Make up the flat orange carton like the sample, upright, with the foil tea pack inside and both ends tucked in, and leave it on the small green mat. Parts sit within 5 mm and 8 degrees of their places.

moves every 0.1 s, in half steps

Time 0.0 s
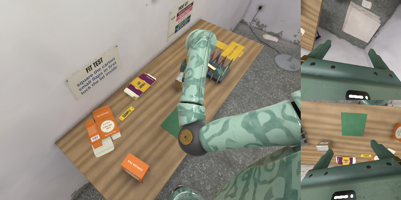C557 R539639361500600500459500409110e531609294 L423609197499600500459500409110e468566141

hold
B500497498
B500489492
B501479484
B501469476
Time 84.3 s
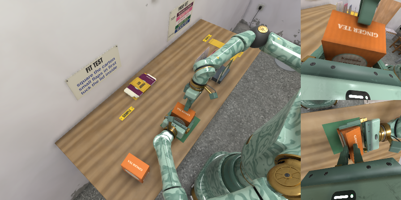C557 R544677357482595473444468424015e615614409 L544693359558524578580500440103e529663248

R502516502514498489500
R500510498512500491500
R500504498
hold
hold
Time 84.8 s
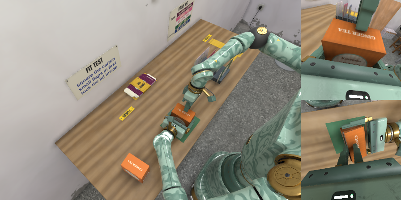C557 R545679357487597481443477421015e612613406 L544693359558524578580500440103e529663248

R502504500508500492500
R502506502517498486500
R502506502
R505506503503500497509
R505508505498500500500
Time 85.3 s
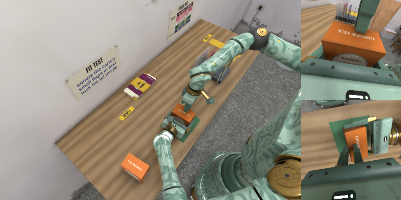C557 R545680358493599488442486420024e609610402 L544693359558524578580500440103e529663248

R503508503495500503509
R500512502490500508500
R500514500488500509500
R500512500491500506500
hold
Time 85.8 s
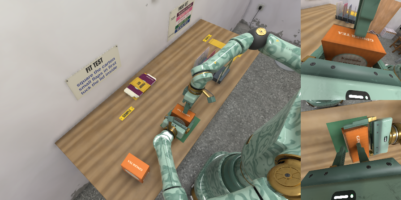C557 R545682358487597480443476421033e613614407 L544693359558524578580500440103e529663248

hold
R502484502
R503464505
R505450513498500500500
R506450519495502503500
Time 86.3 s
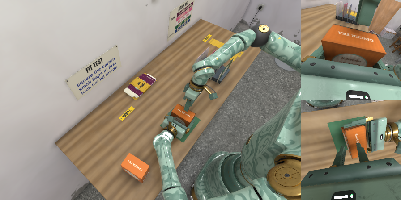C557 R546676359487597479443476421033e614611408 L544693359558524578580500440103e529663248

R505452523493500506500
R504456520493500506500
R503472512
R501490504498500500500
hold
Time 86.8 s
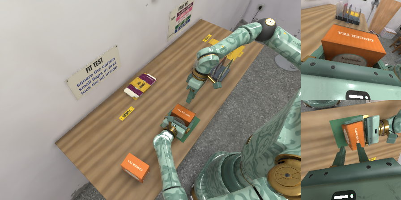C557 R547667363483595475444470423033e619608412 L544693359558524578580500440103e529663248

hold
hold
hold
hold
R500500502
hold
hold
hold
L500500500500500500500
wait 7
L500500500500500500510
hold
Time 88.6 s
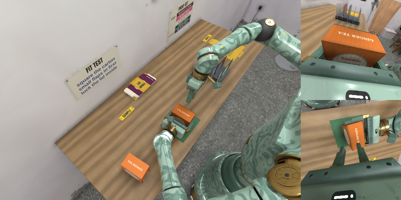C557 R547667363483595475444470423033e619608412 L544693359558524578580500440108e529663248

hold
L502498500
R502498502 L502496498
R507494505 L496488491e502500491
R511490512 L490474484e504498483
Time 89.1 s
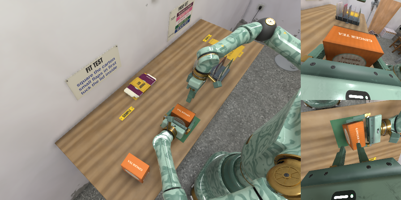C557 R547667364483595475444470423033e620608413 L543692358558524578580500440110e529663247

R514486519 L482454475e503492475
R520484524 L477438468e498480470
R522482528 L476432466
R522480528 L477430468
R523480530 L479428470
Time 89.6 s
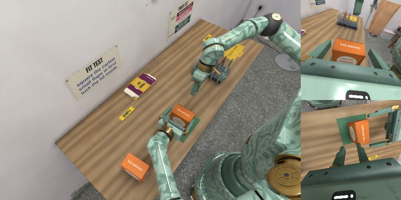C557 R553662371483595475444470423033e626605417 L537675350558525578580500441110e528657239

R520482526 L482430473e497476478
R517486521 L485446479e499486486
R511490514 L491464486
R506496507 L494480493
hold
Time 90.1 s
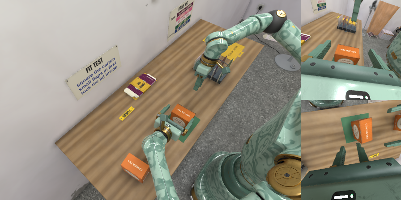C557 R556660376483595475444470423033e631604420 L534664345558525578580500440110e528652235

hold
hold
hold
hold
hold
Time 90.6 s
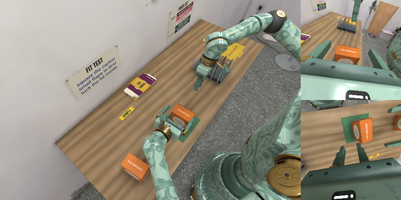C557 R556660376484595475444470423033e631604420 L534664346558525578580500440110e528652235

hold
hold
hold
hold
hold
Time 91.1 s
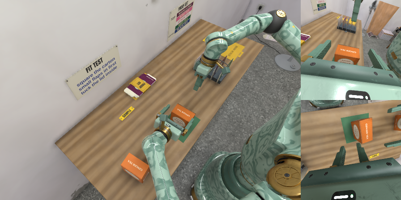C557 R556660376484595475444470423033e631604420 L534664346558525578580500440110e528652235

done
